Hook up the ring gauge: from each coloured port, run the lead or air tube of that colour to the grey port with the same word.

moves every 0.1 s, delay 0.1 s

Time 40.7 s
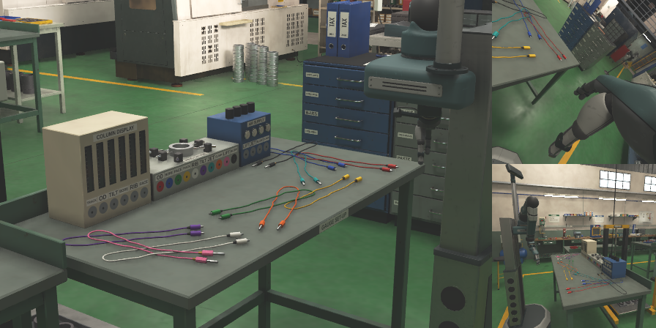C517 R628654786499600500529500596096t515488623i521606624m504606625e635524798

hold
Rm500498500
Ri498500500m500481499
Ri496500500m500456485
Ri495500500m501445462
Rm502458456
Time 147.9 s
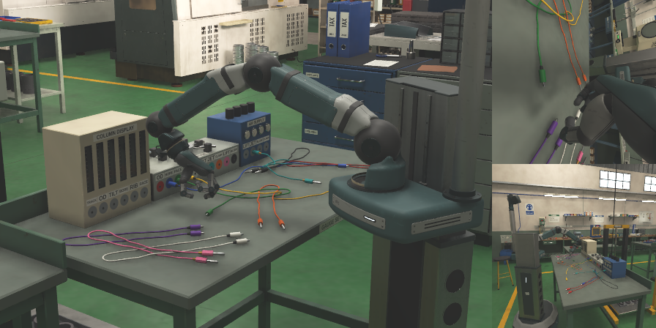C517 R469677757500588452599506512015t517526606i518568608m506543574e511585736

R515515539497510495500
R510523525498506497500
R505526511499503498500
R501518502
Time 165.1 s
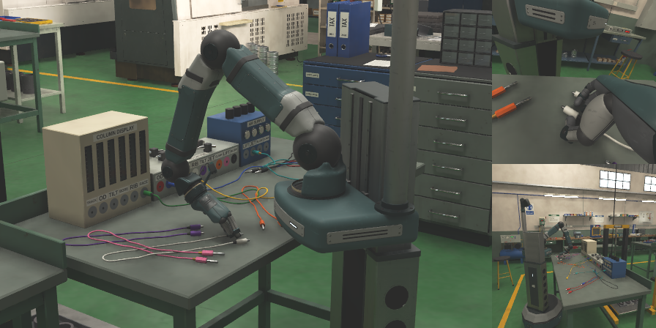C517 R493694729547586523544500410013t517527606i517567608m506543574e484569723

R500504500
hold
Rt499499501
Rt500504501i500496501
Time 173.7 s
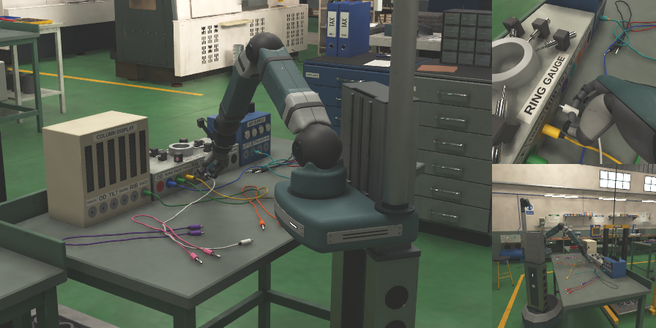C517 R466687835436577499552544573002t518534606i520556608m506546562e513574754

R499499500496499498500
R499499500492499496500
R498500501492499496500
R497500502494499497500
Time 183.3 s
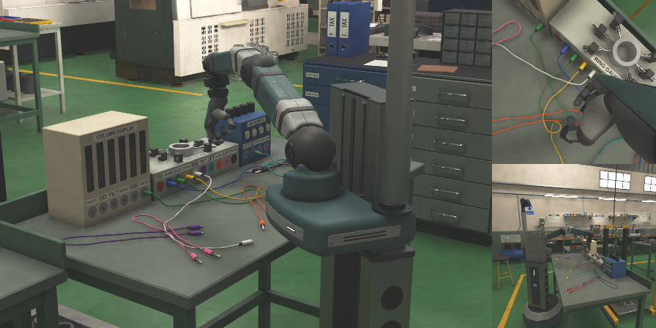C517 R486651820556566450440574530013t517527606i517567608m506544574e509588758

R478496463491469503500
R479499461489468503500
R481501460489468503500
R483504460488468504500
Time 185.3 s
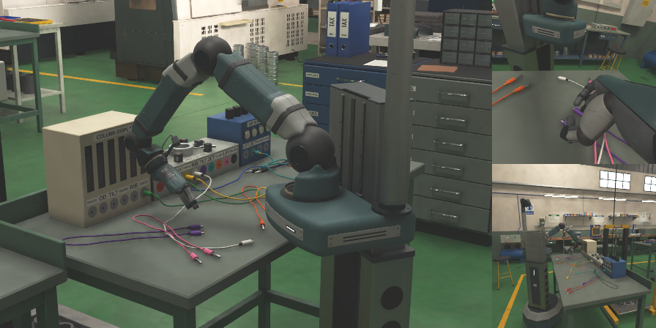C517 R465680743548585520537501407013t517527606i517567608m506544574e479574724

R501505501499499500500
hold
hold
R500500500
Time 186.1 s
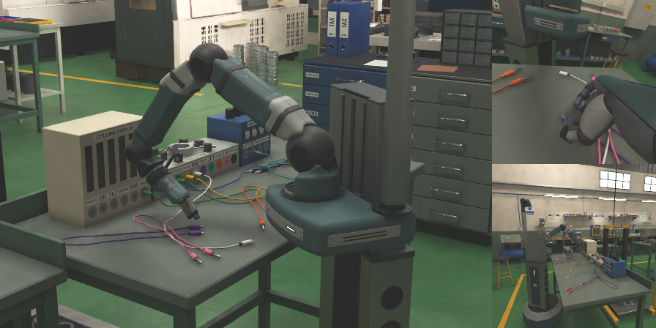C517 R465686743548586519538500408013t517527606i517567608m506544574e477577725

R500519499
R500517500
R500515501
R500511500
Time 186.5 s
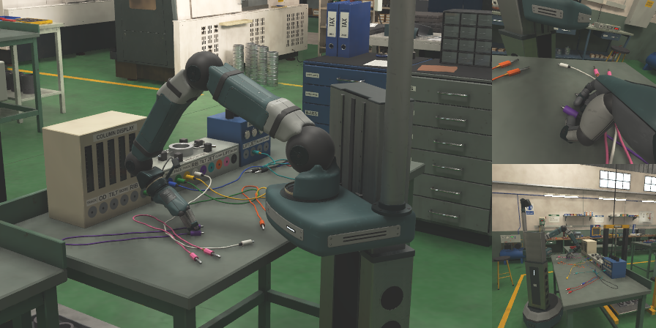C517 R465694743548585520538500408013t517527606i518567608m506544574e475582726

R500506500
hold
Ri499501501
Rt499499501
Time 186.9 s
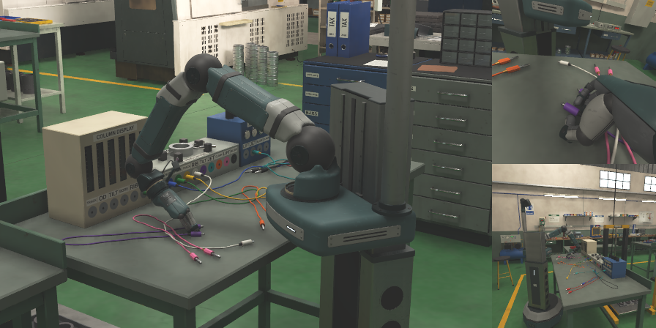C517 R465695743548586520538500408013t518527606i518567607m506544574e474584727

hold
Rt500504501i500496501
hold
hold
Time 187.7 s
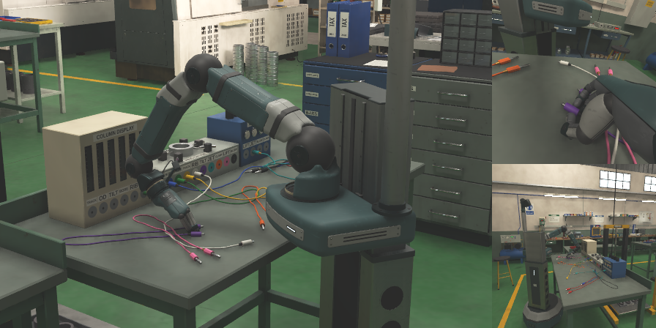C517 R465695743548586520538500408006t519532606i518561607m506544574e474584727

Rt499496501i500496501
Rt499497501i500496501
Ri500496501
Ri500499501
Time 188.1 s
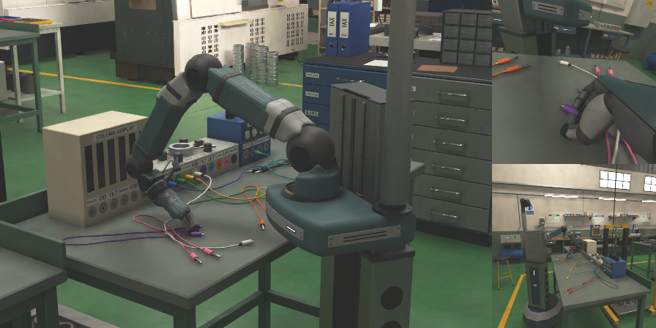C517 R466695743548586520538500408005t518530605i519557607m506544574e474584727

Rt500508498i501494497m500500499
Rt501518492i503486491m500500497
Rt502524487i505481485
Rt502522488i505481486m500500497
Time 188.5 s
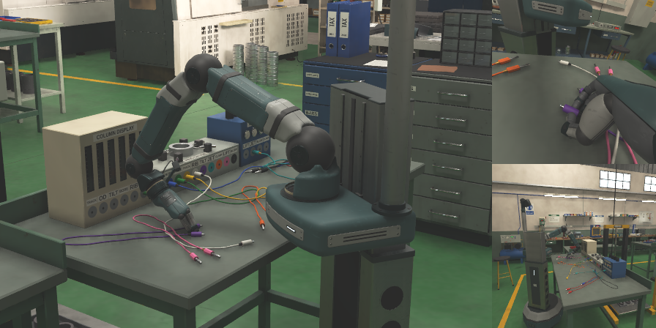C517 R465695743548586520538500408002t519532605i519555606m506544572e474584727

Rt502523486i505478485m500500497
Rm500500497
Rm500500497
hold
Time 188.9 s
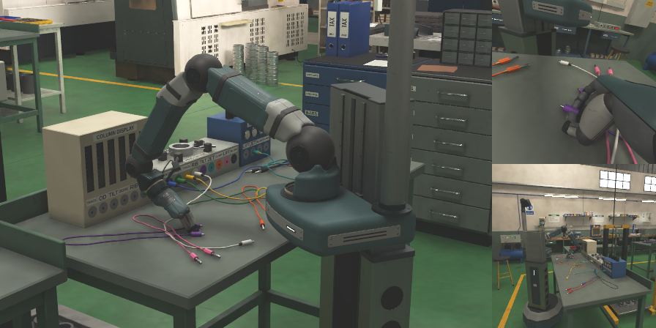C517 R465695743548586520538500408001t519534606i519556607m507544569e474584727

R500498499i505478483m500500497
R501486498
R501475498t502520486i505478483m500500497
R500472499t501516489i504481486m500500497
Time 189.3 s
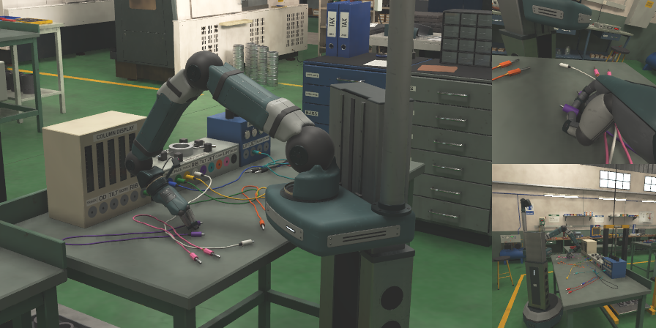C517 R465691743548586520538500408001t519535606i519556608m507544566e475582726

R499479500t500512492i503484489
R500490500500500500500t500508495i502487493m500501497
hold
R500500500i501487492m500501499
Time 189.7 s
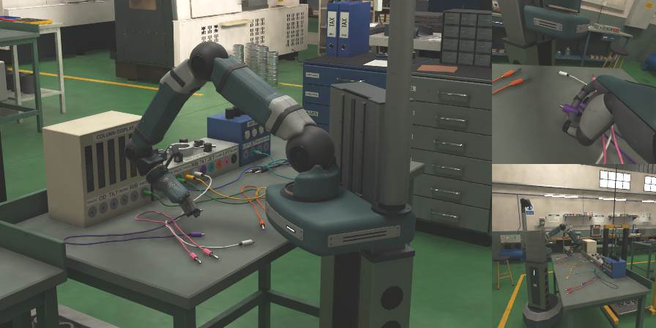C517 R465684743547586520538500408001t518534606i521556609m507544562e478576724

hold
hold
hold
hold
hold
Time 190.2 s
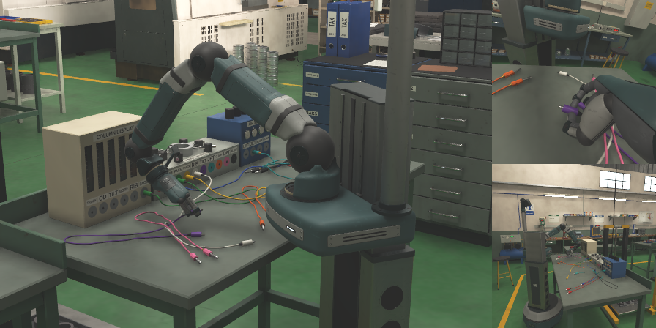C517 R465684743547586520538500408002t518534606i521556609m507545562e478576724

R500485501503503500500
R499469503507507500500
R498460505514514499500
R497459507520521498500t502512493i500485490m500500501
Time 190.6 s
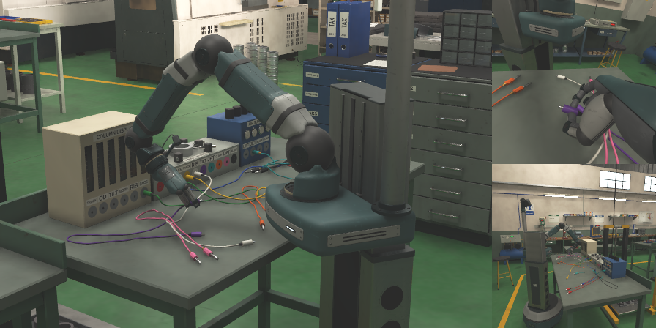C517 R465675744549584523532508405002t518534606i521556609m507545562e480572723

R496463509522525499500t503514491i501483488
R496469511522526499500t503517490i502481486
R496477513520527500500t504519488i504479484
R496484514519528500500t503521486i505478482
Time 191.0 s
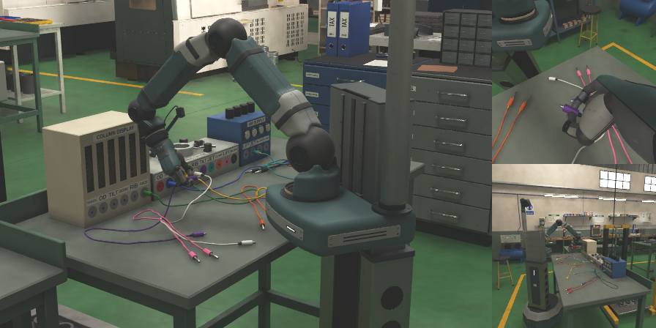C517 R464660748561574529497538408001t518534606i519556608m507545563e489561719

R496490515519529500500i505479483
R496495516518530501500t502517489i504482486m500501499
R496499516516529501500t502513493i504485490m500501498
R497500517515530502500t501509495i502488492
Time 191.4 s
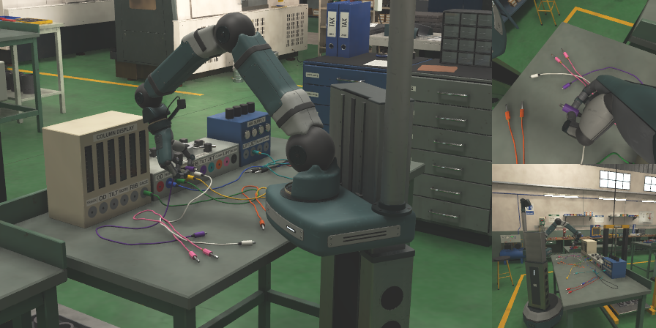C517 R463656755571568519460561431001t519534606i519556608m507546562e494558720

R497500517515531502500m500499500
R498499518514531503500i502488492
R499499518513531503500i500487491
R499500518512531504500t502511493i500486490m500500501
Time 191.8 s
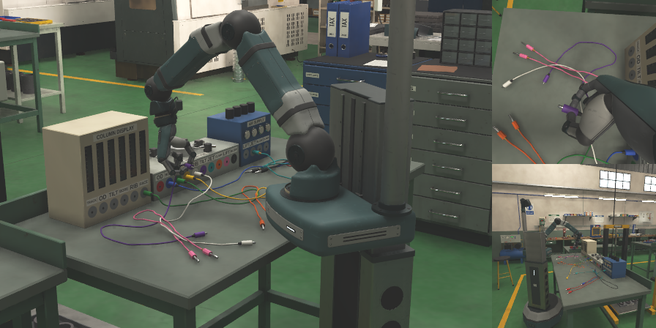C517 R462656762574568500435570470002t519534607i521556608m507545561e497557722

R500500517512532504500t502509495i501488492
R500499517511532505500t502511494i503487492
R501498518510532505500t501513493i503485490
R502499518509532506500t501511494i503487492
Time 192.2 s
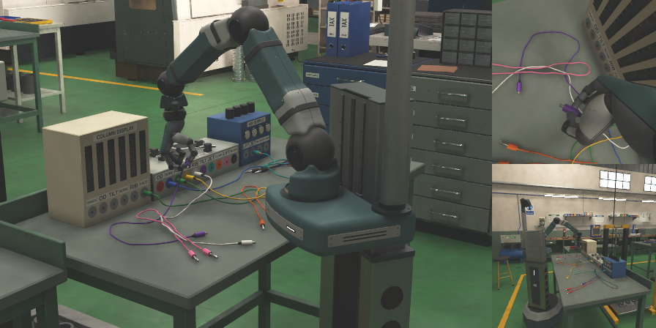C517 R461656769564574478428567516002t519534606i519556608m507545562e502555723

R502499518509532507500t501510494
R502499518509532507500i503487492
R503499518508532508500t501513493i503485490
R504500520507532509500t502516491i504483488
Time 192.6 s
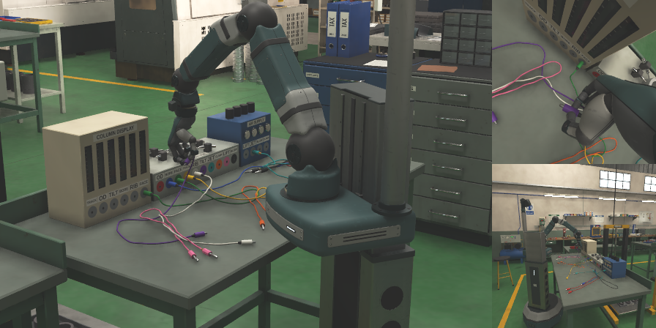C517 R461656776541583462440556557002t519534606i519556608m507545562e507552723

R505502521507532509500t502518489i505481486
R506503523506532510500t502520487i505479484
R507504525506532511500t503522486i506478482
R508506527505532511500
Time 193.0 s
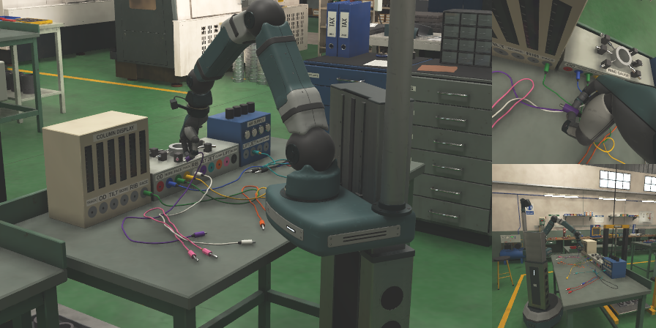C517 R462657785509590458468543585001t519534606i519556608m507545562e512550723

R510508531505532512500t502522486
R511511535505531513500
R514514540505530513500
R517517544504529512500
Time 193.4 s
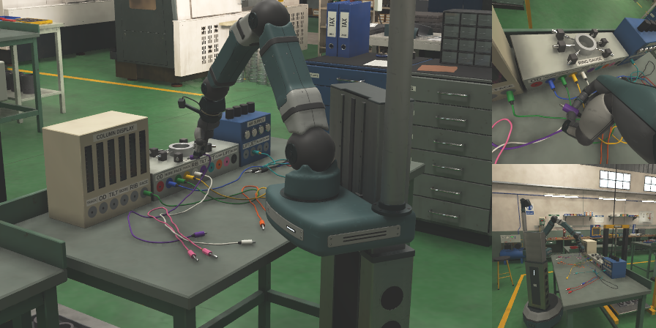C517 R464661799474591469505534594001t519534606i519556608m507545562e514551726

R519520546503525511500
R520521547503522509500
R522521546503520509500
R523522545504519508500
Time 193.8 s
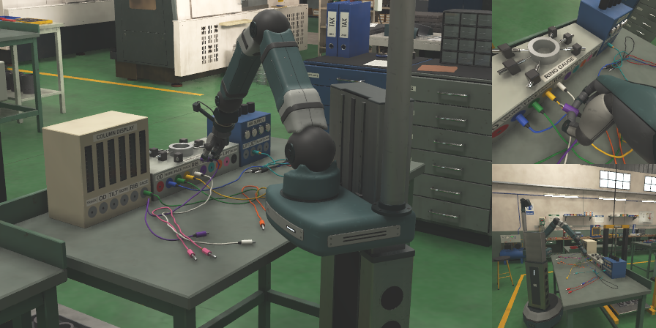C517 R471670820452587486534533588001t519534606i519556608m507545562e515558736

R522523543503518508500
R518524540503516507500
R507526530502510505500
R495527520500504503500
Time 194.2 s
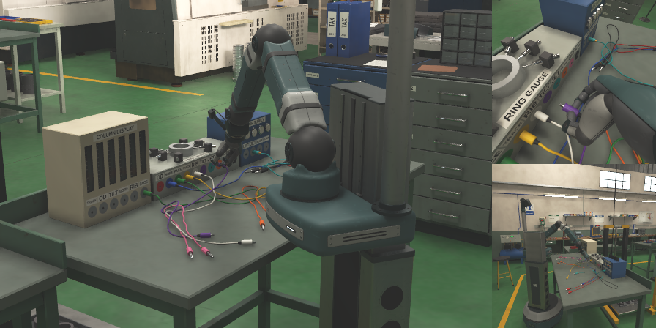C517 R478679838441581503551535579001t519534606i519556608m507545562e517568748

R488520515
R486512512499500501500t501520487i505478483
R491505507t501518489i505480485
Rt501514492i504483488
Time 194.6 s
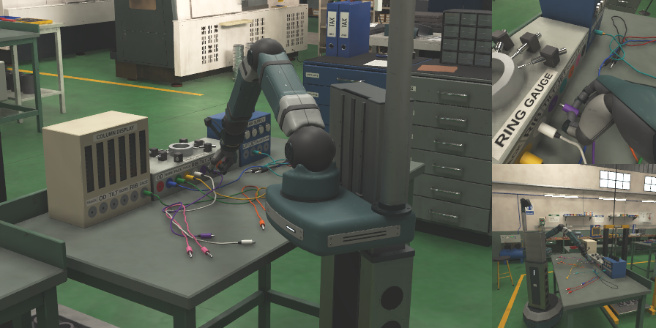C517 R473687844440580503552537577001t519534606i519556608m507545562e514578754

Rt500510495i503486491m500500499
Rt500508495i503488492
Rm500501500
Rm500500501
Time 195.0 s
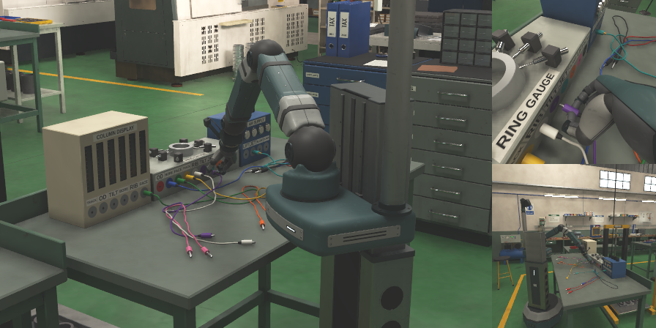C517 R473687844439580503552537577002t519534606i519556608m507545561e513579755

hold
hold
hold
R499500500497498498500
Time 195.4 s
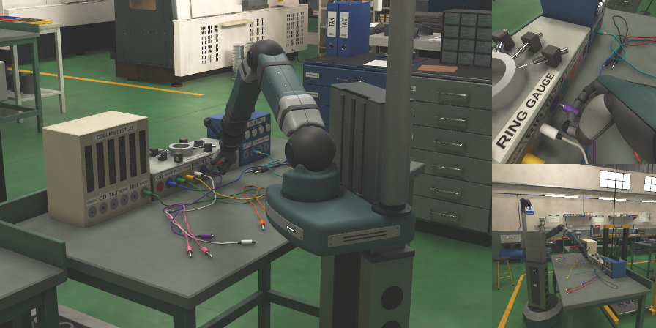C517 R473687844440580503552537577002t519534606i519556608m507545562e513578755

R498500501495497496500
R497500502495497497500
R496500502497498498500
R495500503498499499500
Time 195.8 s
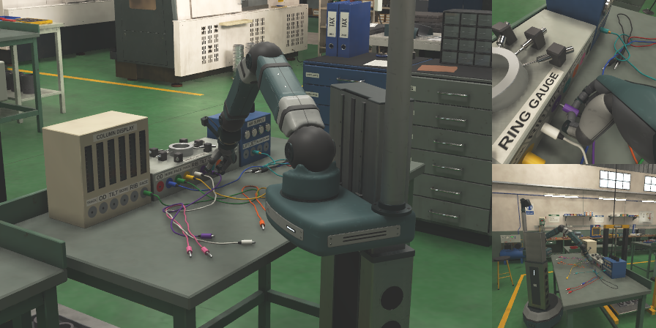C517 R472687844443582496551539577002t519534606i519556608m507545562e513580755

R495500503
R497500503
Rt500510495i503486491
Rt500512493i503484489
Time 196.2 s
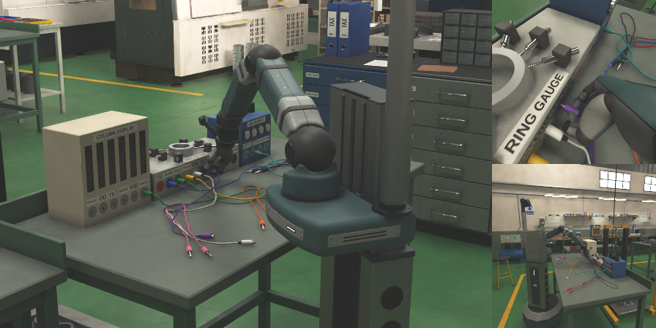C517 R470687845443582494550540577002t519534606i519556608m507545562e512582756

Rt501515492i504482487
Rt502518489i505479484
R495499503499500500500t502521487i505478482
R492499505497500499500t503522486i506477481
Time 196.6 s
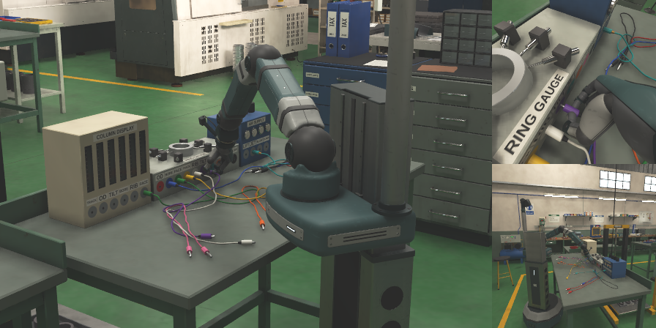C517 R470687845443582494550540576001t518534606i519556608m507545562e512582756

R490499508
R489499509t504521487
R489498508t504521486i505478484
R490498506501499500500
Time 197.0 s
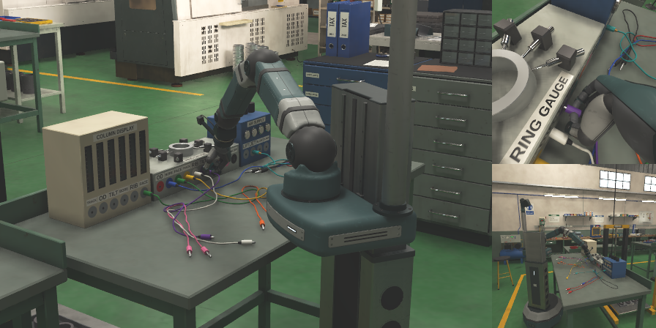C517 R469688846443582492551543575000t514535605i519556607m507545562e511585758

hold
hold
R495499503
R499499500
R502499498
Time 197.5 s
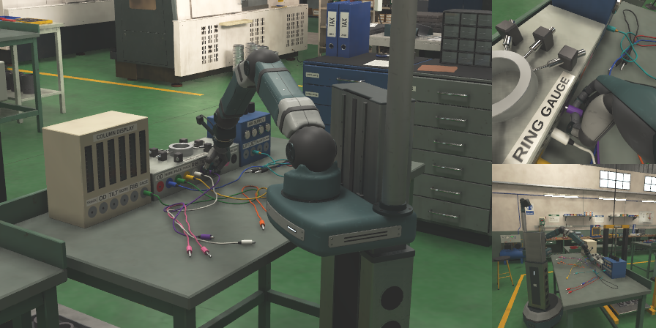C517 R468687846443582492551542575000t513536604i519556607m507545562e511585757

R505500496
R509500495500500499500
R510501493
R507500495
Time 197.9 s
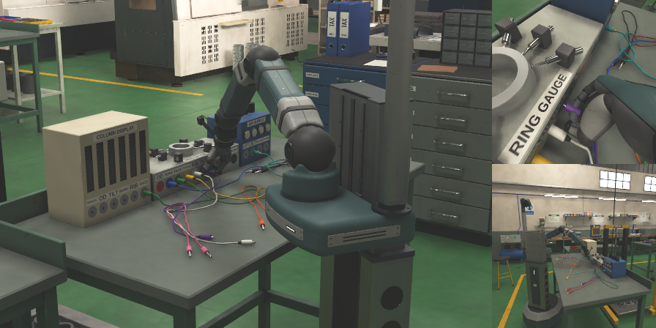C517 R470688845444582492551542575000t516536605i519556608m507545563e512583756

R503500499t503517489i504480486
Rt503513492i504483489m500501498
Rt502509494i502486491
R499499500499500500500t502508496i502488493m500500499
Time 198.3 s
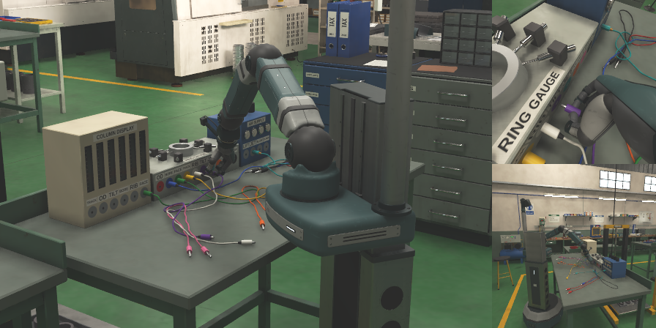C517 R472688844444583492551541575000t516536605i519556608m507545562e513582756

R498499500496501499500t502508495
R497499501494502499500
R497499502494502499500
R496499502495502499500
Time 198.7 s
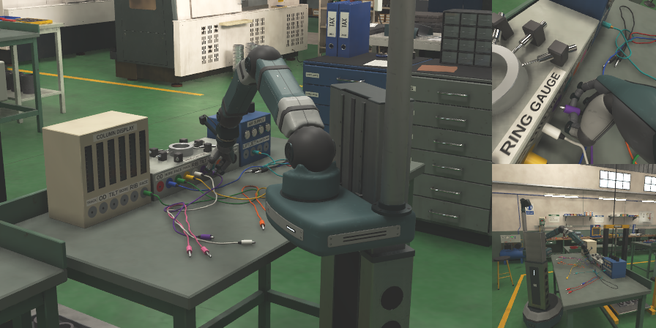C517 R472687844445583489553545572000t515535605i524555608m507545561e512583757

R496500502m500500501
R495500503499501500500
hold
Rt504509495i497488493m500500501
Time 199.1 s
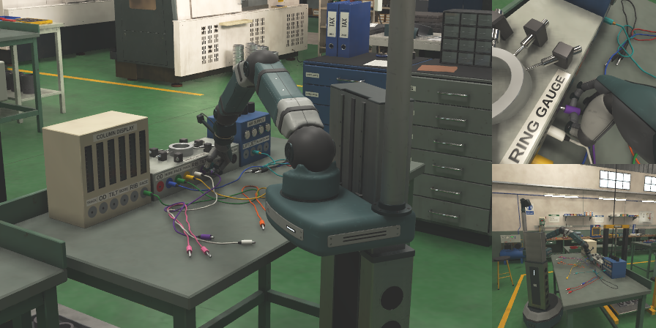C517 R470687845445582486555548569000t515535605i524555608m507545562e511586758

Rt505512493i497486491
Rt506514491i500484489
Rt506517490i503481487
Rt506519488i504479485
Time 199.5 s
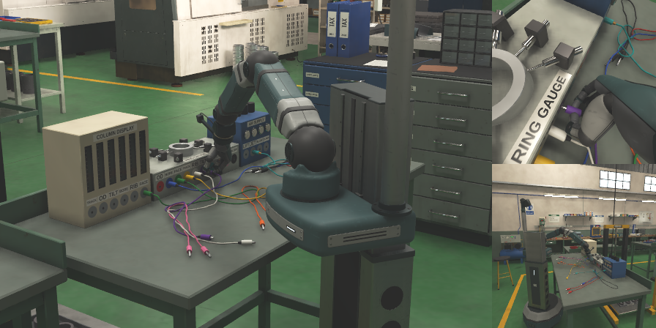C517 R470687845445582486555548569000t514536605i519556608m507545563e511586758

Rt504517490i504481487
R498499502499500500500t505519488i505479485
R495499504497500499500t505521486i505478483
R491499506496500499500
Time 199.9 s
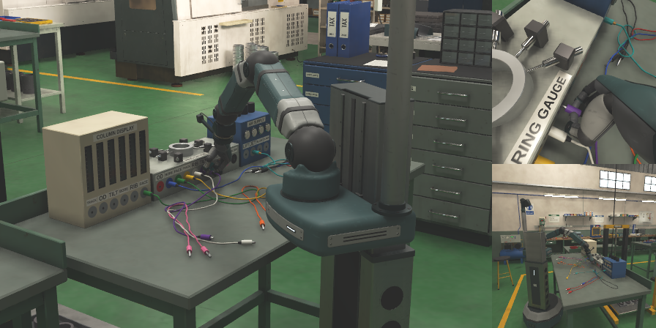C517 R470687845445582486555548568000t515535605i519556608m507545563e511587758

R489499508
R488500508
hold
R490499505
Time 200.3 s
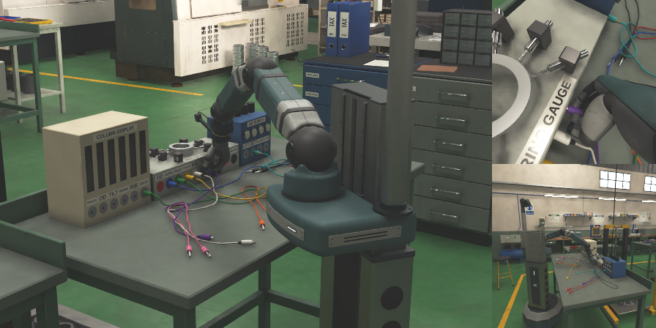C517 R468687846445582483556551566000t512537604i519556607m507545563e510591760

hold
hold
R495499502
R499499500
R502500498
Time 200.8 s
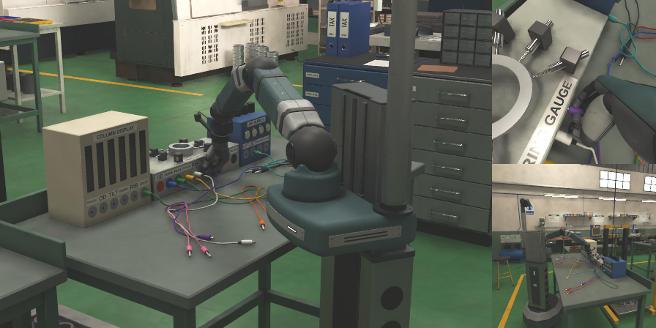C517 R468687846445582484556551566000t511537604i519557607m507545563e510590760

R505500496
R508500495500500500500
R510500494
R509500495
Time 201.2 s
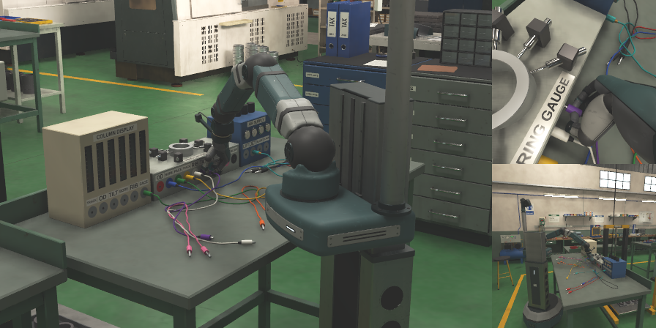C517 R469687845446582484556550566000t515536605i519556608m507545563e511588759

R504500499t505516490i505480486m500500499
Rt504513492i503483489m500500498
Rt504509495i503486492
R499499499499500500500t503507496i502488493
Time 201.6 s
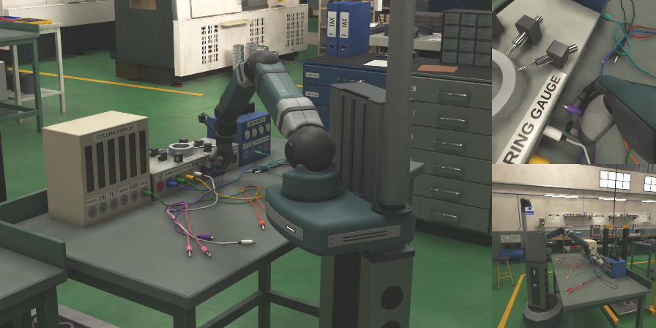C517 R472687844446582484556550566000t514536605i519557608m507545562e512586758

R496499500498501500500m500500501
R494499502497501499500
R494500503497501500500
R495500504499501500500
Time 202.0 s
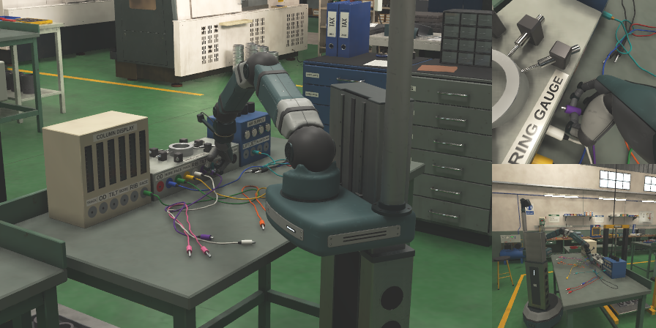C517 R470687844446582482557551564000t514536605i524555608m507545562e511588759

R497500502
Rt505510494i497488492
Rt505512493i497486491
Rt506515491i499483488
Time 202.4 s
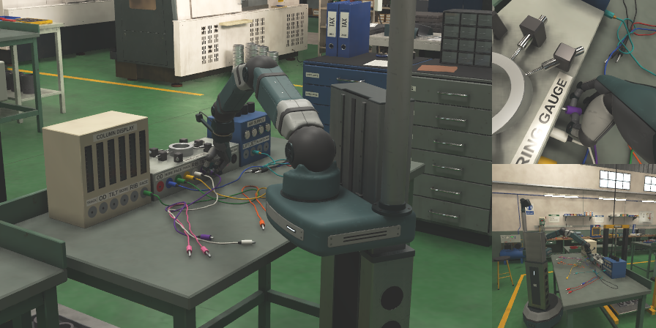C517 R470687845446582482558552563000t513536605i523555608m507545562e510590760

Rt507517489i503480486
Rt508520487i505478483m500500501
R502500499
R505501498502500500500
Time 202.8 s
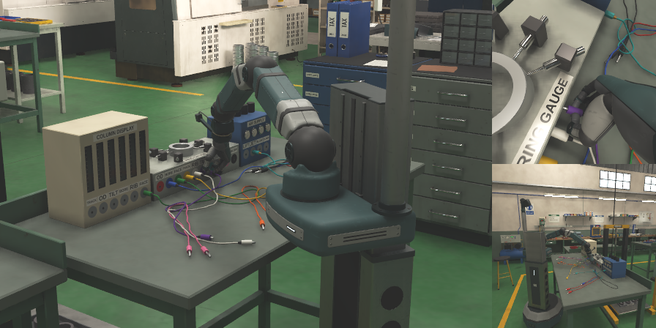C517 R469687845446582482558552563000t513536605i519556608m507545562e510590759

R505502499504500501500t507519488i505479485
R502503502505500502500t506515491i504482488m500500499
R498502504t505512493i503485491m500501498
R495501505501500501500t505508496i502489494m500500498
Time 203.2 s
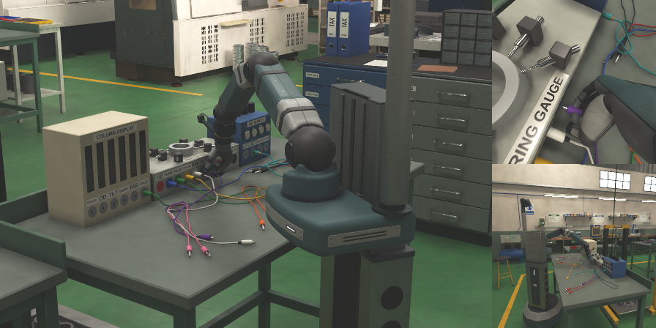C517 R470688845445582486557550565000t513536605i519556608m507545563e511587759

Ri502489493
Rt505509494i502488492m500499501
R499500501500500500500t505512493i503485490
Rt506514491i503483488
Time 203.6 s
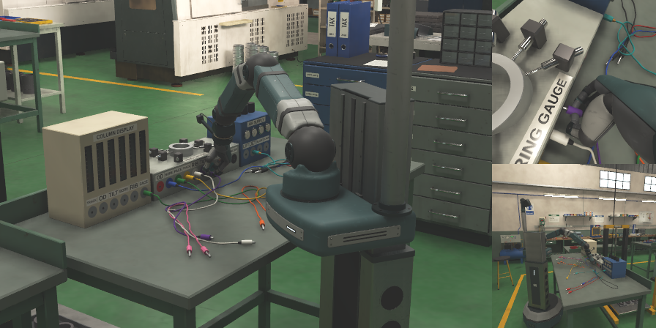C517 R469688846444582487557549566000t513536605i519556608m507545561e511588759

Rt506516490i502481487
Rt507518488i504480485
R500500501t507521486i505478483
R502500499
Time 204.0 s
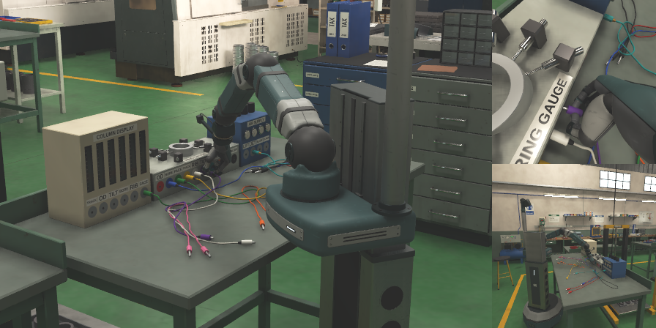C517 R469688846444582487557549566000t513536605i519556608m507545562e511588759

R505500497
R506500496497503499500t506518489i504480486
R503499497493505499500t506514492i504483489m500501499
R500499498491506499500t505510494i503486492m500501498
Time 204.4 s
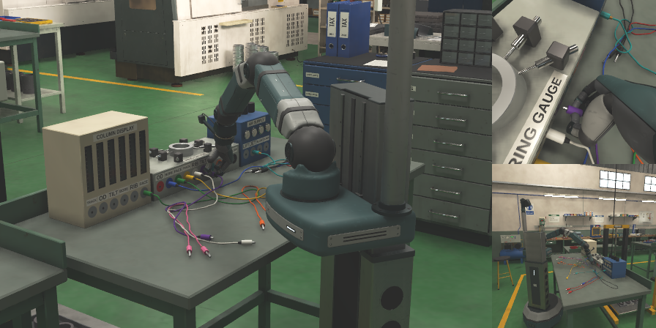C517 R471688845444582486559551563000t513536605i519556608m507545562e511587759

R500500499492506499500t505507495i502489493m500500499
R500500499495504499500
hold
Rt502508496m500500501
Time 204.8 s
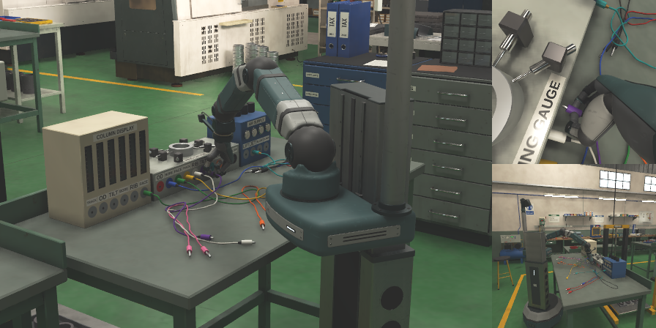C517 R471688844444581482563556554000t515536605i519557609m507545561e511591760

hold
hold
R500499500501496499500
R500498499502492499500
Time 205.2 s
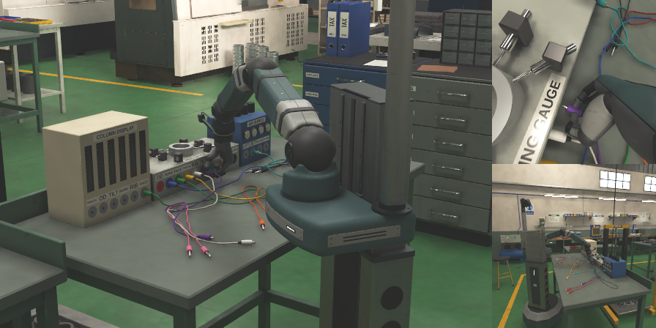C517 R471688844444581482563556554001t515536605i519557609m507545562e511591760

R500497500502491499500
R498497501502492499500
R496499503
R495500504500498500500
